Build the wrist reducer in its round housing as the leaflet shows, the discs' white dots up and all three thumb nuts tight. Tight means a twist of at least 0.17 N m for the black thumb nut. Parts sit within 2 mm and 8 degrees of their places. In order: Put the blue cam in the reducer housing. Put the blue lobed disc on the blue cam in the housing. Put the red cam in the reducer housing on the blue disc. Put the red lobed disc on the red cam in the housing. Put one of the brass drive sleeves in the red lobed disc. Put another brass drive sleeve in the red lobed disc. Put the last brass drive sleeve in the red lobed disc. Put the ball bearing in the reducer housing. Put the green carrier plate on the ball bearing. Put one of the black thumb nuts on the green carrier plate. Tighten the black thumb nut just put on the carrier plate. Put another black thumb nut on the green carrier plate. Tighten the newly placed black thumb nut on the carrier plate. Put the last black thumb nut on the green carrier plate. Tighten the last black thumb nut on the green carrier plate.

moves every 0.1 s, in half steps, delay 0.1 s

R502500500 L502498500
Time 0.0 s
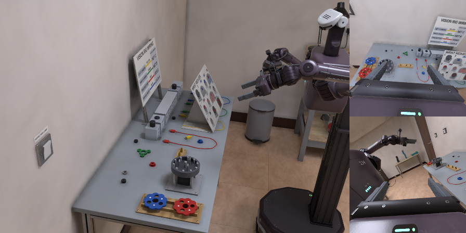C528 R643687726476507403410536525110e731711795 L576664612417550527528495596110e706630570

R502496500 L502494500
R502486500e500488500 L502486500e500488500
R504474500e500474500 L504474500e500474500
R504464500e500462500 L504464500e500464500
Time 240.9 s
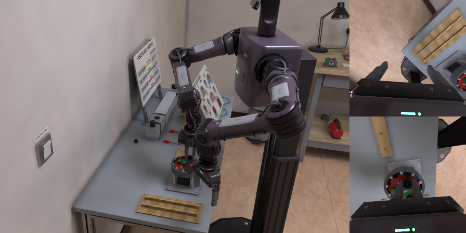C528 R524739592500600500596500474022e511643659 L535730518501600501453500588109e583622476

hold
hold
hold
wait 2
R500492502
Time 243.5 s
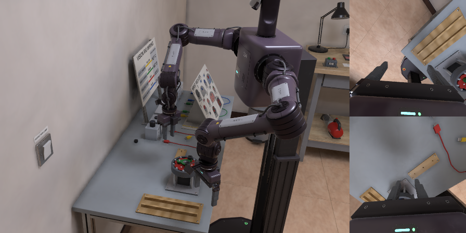C528 R498729622500600500570500571038e510621684 L535730518501600501453500588109e584623476

R465508543500464500500
R465508543500464500500
R466506545500464502500e506500521
R466508545498464502500e509508525
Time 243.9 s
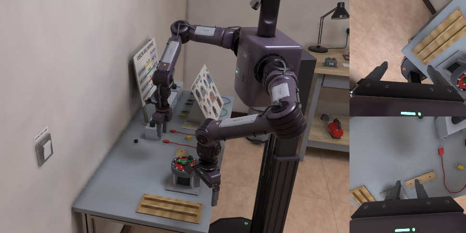C528 R490731631500600500548500588038e512618687 L535730518501600501453500588109e584623476

R469510542500466500500e505510515
R481506528500478500500e501502506
Re500500500
hold
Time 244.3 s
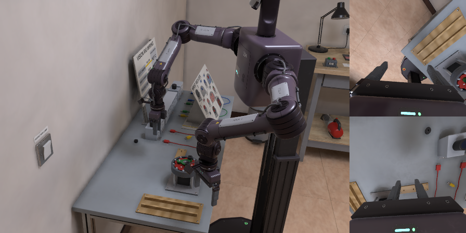C528 R484733638500600499529500596038e513619691 L535730518501600501453500588109e583623476

hold
hold
hold
R485504519500484500500
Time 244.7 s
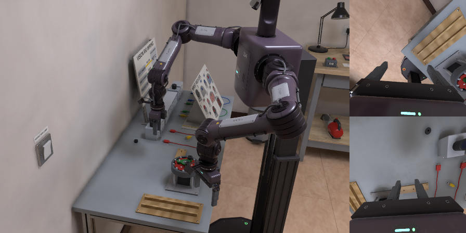C528 R484733638500600500529500596038e513619691 L535730518501600501453500588109e584623476

R470510536500470500500
R463514544500464500500e503510506 Le494498501
R466514545500464500500e501518508
R466514545500464500500e503514504 Le496502501
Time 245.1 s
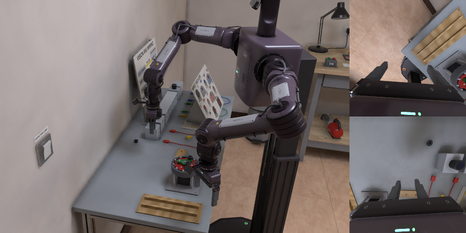C528 R478735645500600500507500600038e514620692 L535730518501600501453500588109e584623476

R468516545500464502500e501520504
R467518543500464502500
R467520543500464500500e501518496
R467518539500464500500e499522492
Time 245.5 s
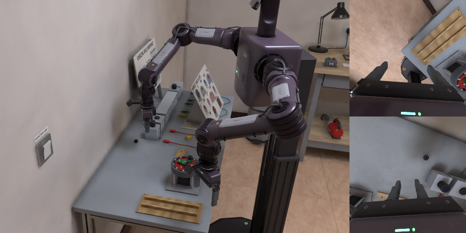C528 R469740656500600500476500597038e514624694 L535730518501600501453500588109e584623476

R467522541500464500500e498522488
R469524540500462502500e495526487
R471526540500462502500e495526483
R473530538500464500500e496532476
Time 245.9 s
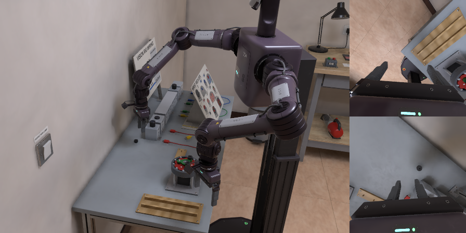C528 R461745664500600500450500587038e514629692 L535730518500600501453500588109e584623476

R472534534500464500500e497542472
R475538531500466500500e498546468
R482540524500470502500e495542464
R489540516500480502500e499540464
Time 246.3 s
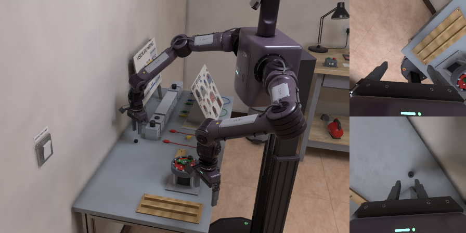C528 R456753670501600500432500573038e514636687 L535730518501600501453500588109e584623476

R494538511
R499530506
R502518502
R502508502
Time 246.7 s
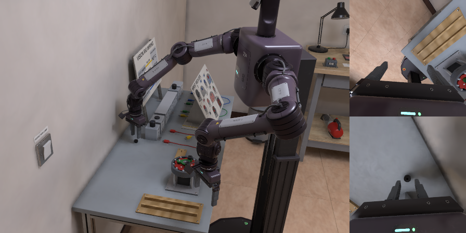C528 R454761672500600500427500569038e514644681 L535730518501600501453500588109e584623476

hold
hold
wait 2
R504504499500498500500
R504514499
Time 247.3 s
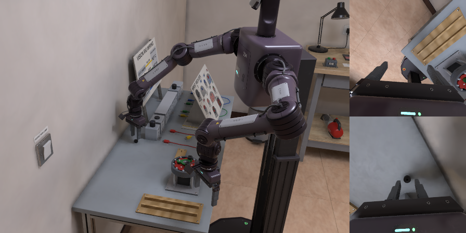C528 R454762672500600500427500569038e514644680 L535730518501600501453500588109e584623476

R506524499
R504528499
R504522501
R504514499
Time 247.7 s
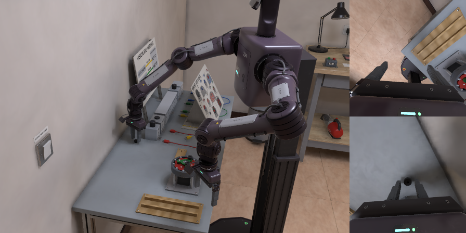C528 R454767672500600500427500568038e515649676 L535730518501600501453500588109e584623476

hold
hold
hold
R505498503498500500462
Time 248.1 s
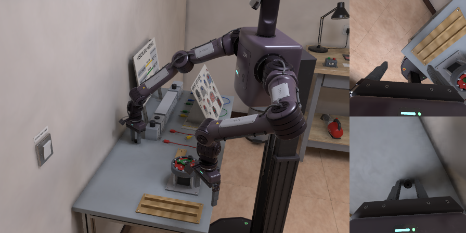C528 R454769672500600500427500568038e515652673 L535730518501600501453500588109e584623476

hold
hold
hold
hold
